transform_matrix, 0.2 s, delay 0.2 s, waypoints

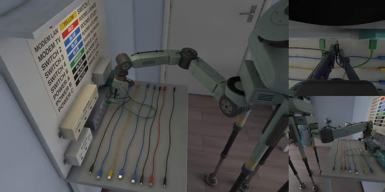R 845 -112 85, 27 0 -96, -1 -100 0, 11. Base. Camera 530 758 894, 12 -74 -67, -99 -16 0
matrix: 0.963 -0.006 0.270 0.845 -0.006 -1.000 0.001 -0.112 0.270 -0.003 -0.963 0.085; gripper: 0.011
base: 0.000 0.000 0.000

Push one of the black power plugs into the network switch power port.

matrix: 0.962 -0.008 0.273 0.855 -0.008 -1.000 0.000 -0.111 0.273 -0.002 -0.962 0.085; gripper: 0.000
